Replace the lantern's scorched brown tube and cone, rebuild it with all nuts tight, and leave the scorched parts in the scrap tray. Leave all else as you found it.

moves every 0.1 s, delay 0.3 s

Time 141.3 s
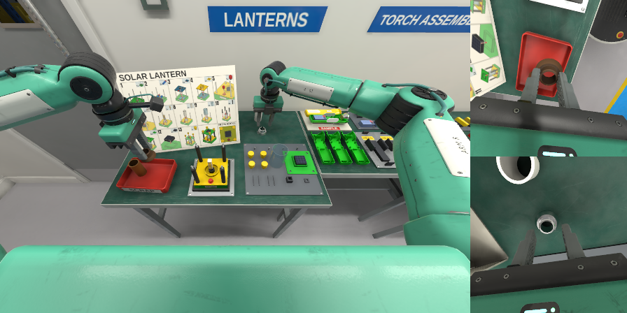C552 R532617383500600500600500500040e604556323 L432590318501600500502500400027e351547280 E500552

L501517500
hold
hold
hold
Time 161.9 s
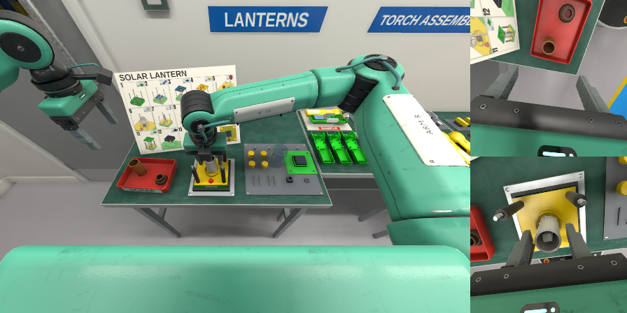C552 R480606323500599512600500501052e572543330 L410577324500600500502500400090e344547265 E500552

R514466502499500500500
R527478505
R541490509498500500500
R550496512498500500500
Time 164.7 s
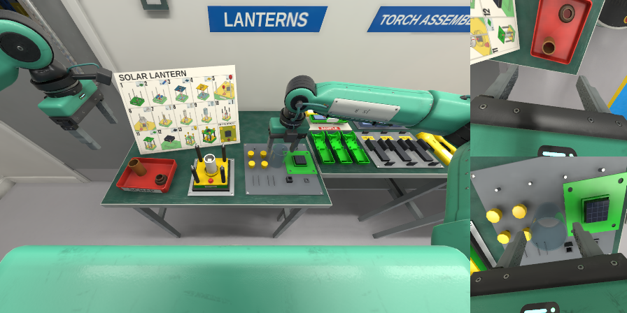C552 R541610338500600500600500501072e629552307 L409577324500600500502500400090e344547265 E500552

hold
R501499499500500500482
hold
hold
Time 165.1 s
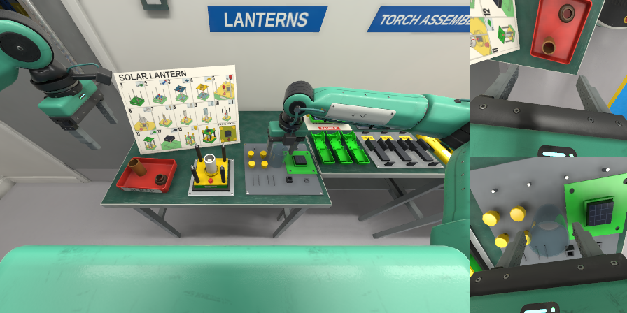C552 R541612338500600500600500501072e629553307 L409577324500600500502500400090e344547265 E500552

hold
hold
R501499499500500500496
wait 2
R500489499
R500477499
R500463499
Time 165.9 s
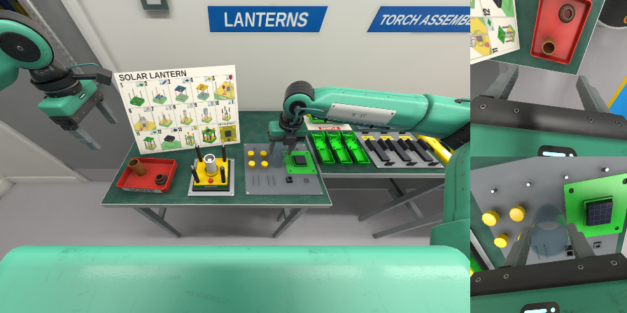C552 R541612338500600500600500501057e629553307 L409577324500600500502500400090e344547265 E500552

R500453499e498478500
R500446499e496473500
R497445499e494472501
R487450496
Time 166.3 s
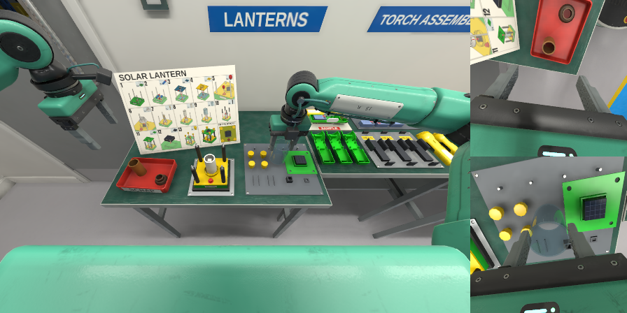C552 R541601338500600500600500501057e629547307 L409577324500600500502500400090e344547265 E500552

R474458492
R460474489
R451487487
R447496486e456489524
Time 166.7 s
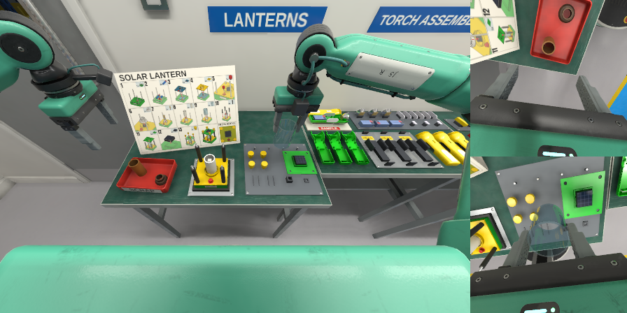C552 R538581338500600500600500501057e626538308 L409577324500600500502500400090e344547265 E500552

R447499486e453490522
R447500485501500501500e453490519
R447499485
R447499485
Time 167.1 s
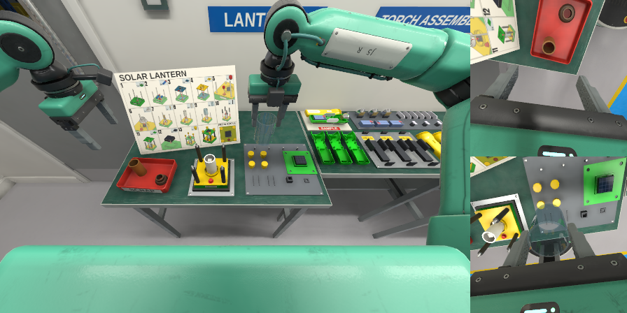C552 R519574333501600500600499501057e610532317 L409577324500600500502500400090e344547265 E500552

R449500485
R455503487
R463509490
R478524493
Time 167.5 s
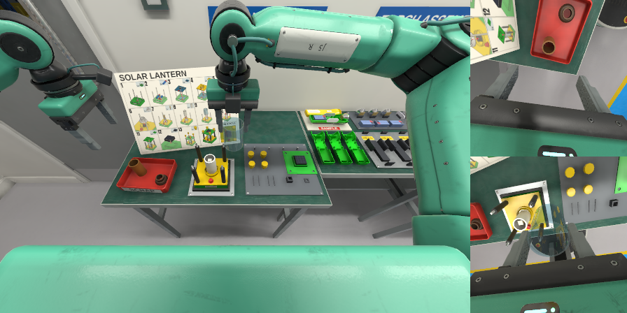C552 R496574327500600500600500501057e589528324 L409577324500600500502500400090e344547265 E500552

R492538496
R499543499e498520505
R501541499
R501532499
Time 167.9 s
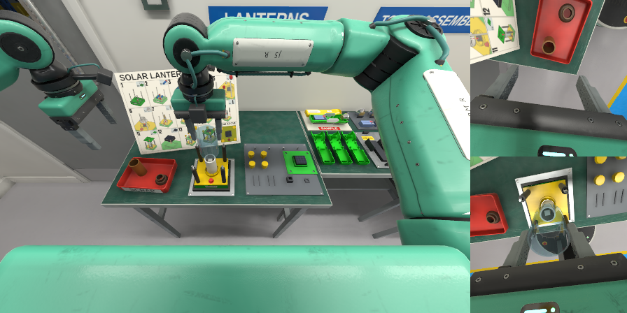C552 R481579323500600500600500501057e573529328 L410577324500600500502500400090e345547265 E500552

R501523499
R501512499
hold
hold
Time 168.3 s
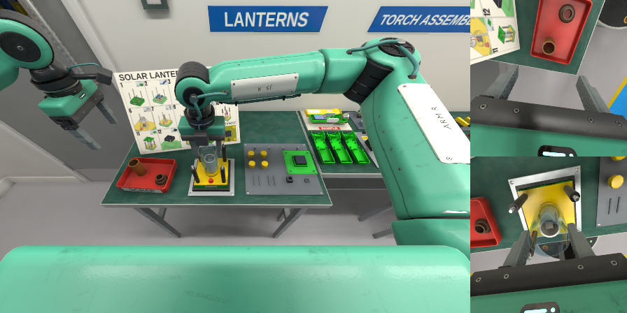C552 R480596323500600500600500501057e572537329 L410577324500600500502500400090e344547265 E500552

hold
R502499498
R502501498
R501502498
R501503499
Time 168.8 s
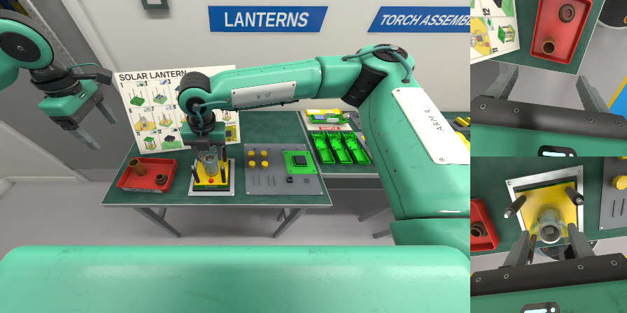C552 R480599323500600500600500501057e572539330 L410577324500600500502500400090e344547265 E500552

R501503499
R501503499
R501502499
hold
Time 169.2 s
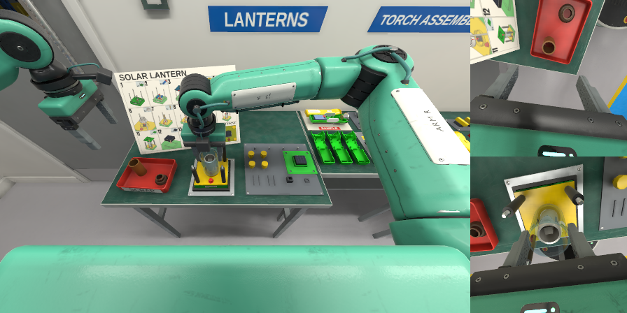C552 R480601322500600500600500501057e573539330 L410577324500600500502500400090e344547265 E500552

hold
hold
R501502499
R501505499500500500515
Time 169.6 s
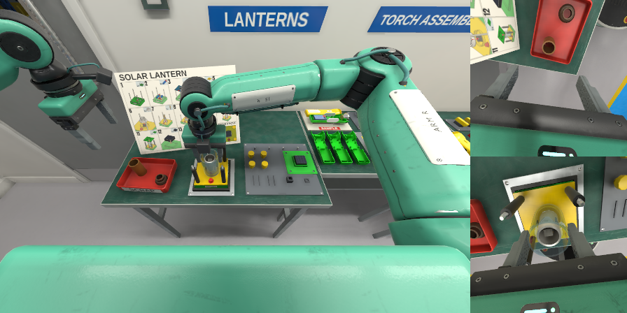C552 R480602322500600500600500501057e573540330 L410577324500600500502500400090e344547265 E500552

hold
hold
hold
hold
hold
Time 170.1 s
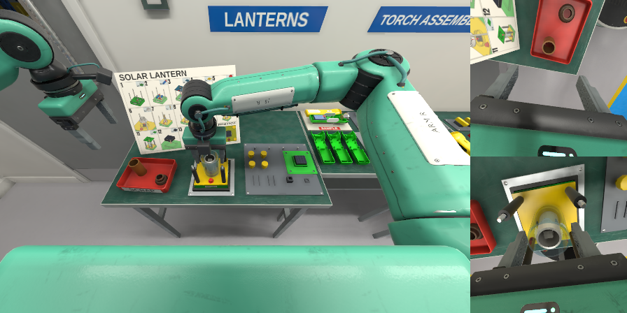C552 R480603322500600500600500501072e573541330 L410577324500600500502500400090e344547265 E500552

R501490499
R501479499
R502468500
R505463500
R516470502
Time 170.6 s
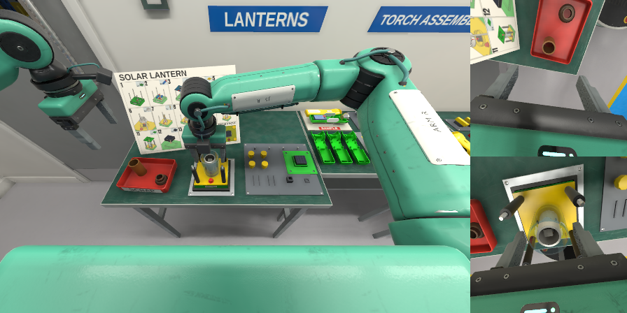C552 R480601322500600500600500501072e573540330 L410577324500600500502500400090e344547265 E500552

R529483504
R542493507
R550497508e548500489
R553499508
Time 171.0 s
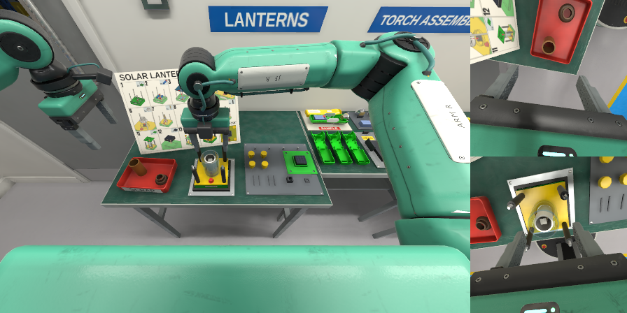C552 R486588324500600501600500501072e580534328 L410577324501600500502500400090e345547265 E500552

R553499508500500500494
R553500509
R553500509
R552500509
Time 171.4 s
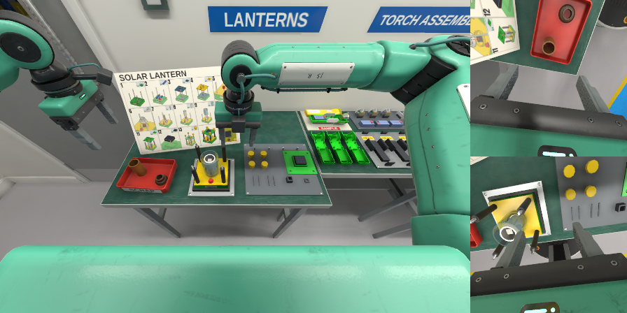C552 R505587327500600500600500501070e595534324 L410577324500600500502500400090e344547265 E500552

R552499509e541505474
R553499509e540503471
R553499508
R553499508
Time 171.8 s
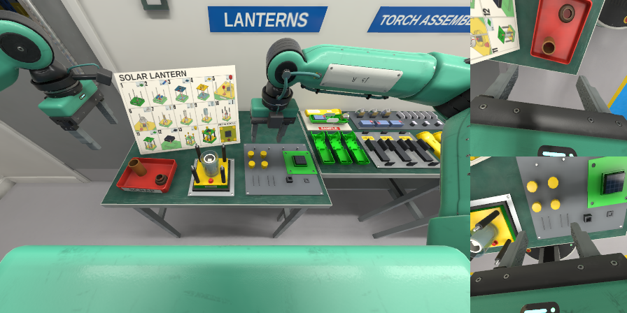C552 R527587331499600500600501502066e616538315 L409577324500600500502500400090e344547265 E500552

R552501509
R548510509
R541522507
R527536504e514514484
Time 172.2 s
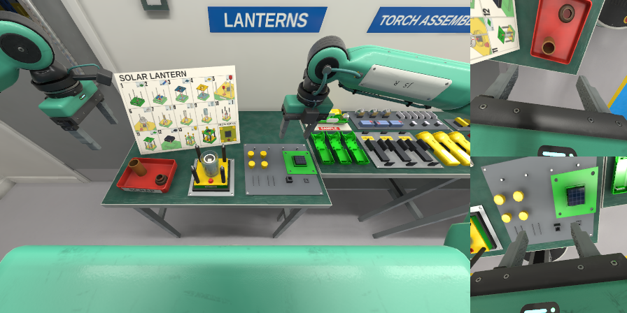C552 R549587335499600500600501502066e633541301 L409577324500600500502500400090e344547265 E500552

R513545501
R504548499500500499500
R501545499
R500534499
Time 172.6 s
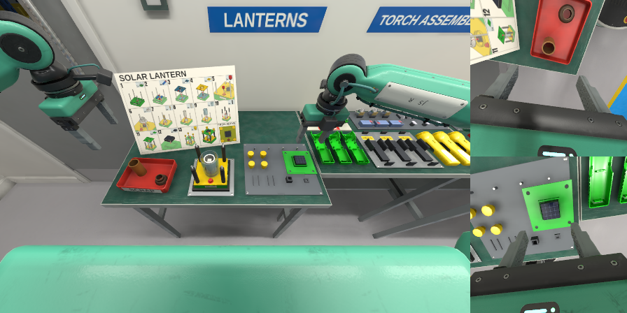C552 R563599338499600500600501502066e643547291 L409577324500600500502500400090e344547265 E500552

R500522499
R500510499
R500503499
hold
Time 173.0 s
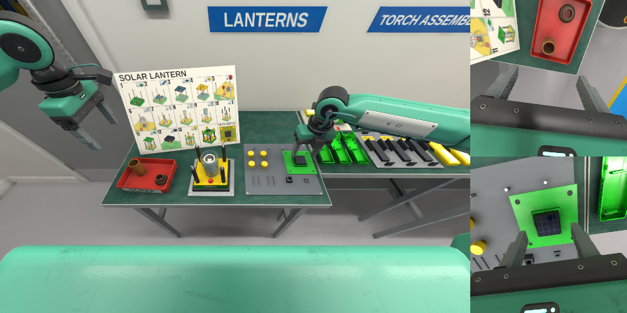C552 R564616338500600500600500502066e644554290 L409577324500600500502500400090e344547265 E500552

hold
R500506500500501500500
R499513500500502500500
R499516500
R500514499
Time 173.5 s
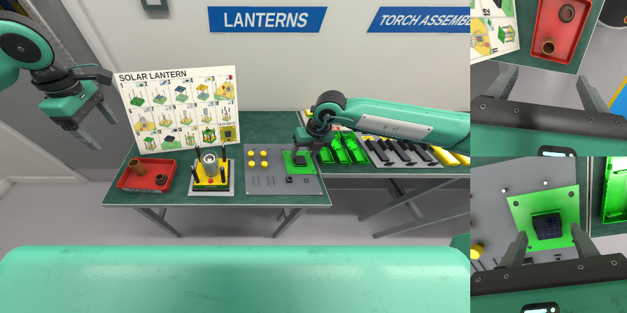C552 R564618338500600500600500502066e644555291 L409577324500600500502500400090e344547265 E500552

R501508499
hold
hold
R500499499500500500460
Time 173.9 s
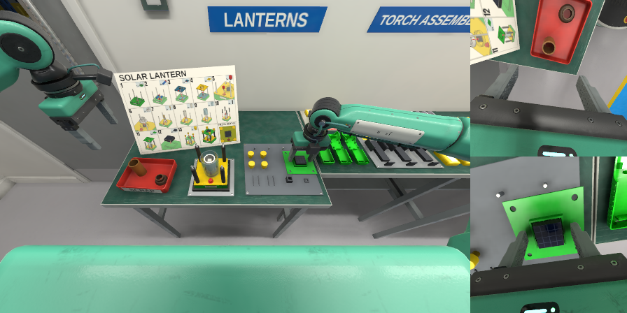C552 R564624338500600499600500500066e643558291 L409577324500600500502500400090e344547265 E500552

R500499499500500500460
R500499499500500500460
R500499499501500500460
R500499499501500500490
